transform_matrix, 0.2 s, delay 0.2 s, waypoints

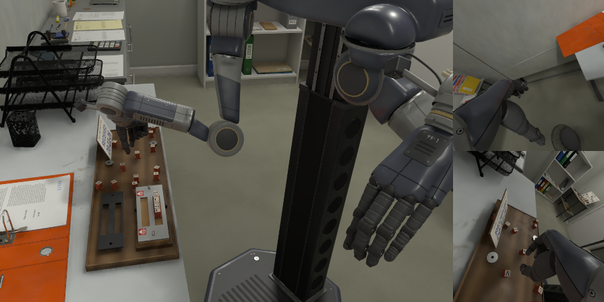R 324 -369 819, 0 1 -100, -70 -71 -1, 11, tips 15 29 125, 16 66 125, 6 44 74, -10 40 66, -22 39 60. L 322 430 1111, 0 0 -100, -100 0 0, 96, tips 15 12 123, 21 -106 124, 4 -106 125, -13 -107 122, -28 -104 102. Base. Camera 724 607 1461, -52 -66 -54, -80 60 4
right matrix: 0.710 -0.705 0.000 0.324 -0.705 -0.710 0.013 -0.369 -0.009 -0.009 -1.000 0.819; gripper: 0.011; thumb: 0.015 0.029 0.125; index: 0.016 0.066 0.125; middle: 0.006 0.044 0.074; ring: -0.010 0.040 0.066; little: -0.022 0.039 0.060
left matrix: 0.001 -1.000 -0.002 0.322 -1.000 -0.001 -0.002 0.430 0.002 0.002 -1.000 1.111; gripper: 0.096; thumb: 0.015 0.012 0.123; index: 0.021 -0.106 0.124; middle: 0.004 -0.106 0.125; ring: -0.013 -0.107 0.122; little: -0.028 -0.104 0.102
base: 0.000 0.000 0.000

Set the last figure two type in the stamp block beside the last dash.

right matrix: 0.446 -0.895 -0.002 0.311 -0.895 -0.446 0.003 -0.422 -0.004 0.000 -1.000 0.820; thumb: 0.015 0.029 0.124; index: 0.015 0.065 0.126; middle: 0.006 0.044 0.073
left matrix: 0.000 -1.000 -0.001 0.322 -1.000 0.000 -0.002 0.429 0.002 0.001 -1.000 1.111
base: 0.000 0.000 0.001
